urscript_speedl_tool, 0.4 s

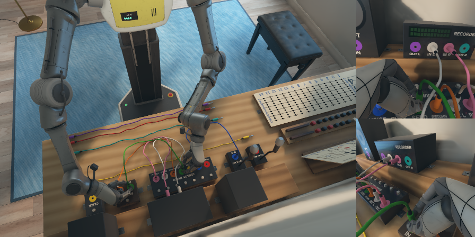R -183 995 180, 49 75 44, 64 2 -76, 2, tips 16 37 135, 17 61 136, 7 49 68, -11 46 60. L 62 996 263, -52 79 -33, -48 4 87, 0, tips 17 -39 135, 17 -63 136, 7 -48 68, -11 -47 60. Base. Camera 1074, 3 88 47, 100 -4 0

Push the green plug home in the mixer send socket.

speedl(in_tool([0.002, 0.001, -0.002, 0.00, 0.00, -0.02]), a=5) # right
rq_move(255) # right
set_thumb([-0.002, -0.025, 0.006]) # right
set_index([-0.006, 0.030, 0.008]) # right
set_middle([0.000, -0.003, 0.016]) # right
set_ring([0.000, -0.003, 0.012]) # right
speedl(in_tool([0.003, -0.002, -0.002, 0.00, 0.00, 0.00]), a=5) # left
rq_move(255) # left
set_thumb([-0.005, 0.038, 0.014]) # left
set_index([-0.006, -0.036, 0.012]) # left
set_middle([0.000, 0.001, 0.011]) # left
set_ring([0.000, 0.002, 0.011]) # left
set_base([0.000, 0.000, 0.000])
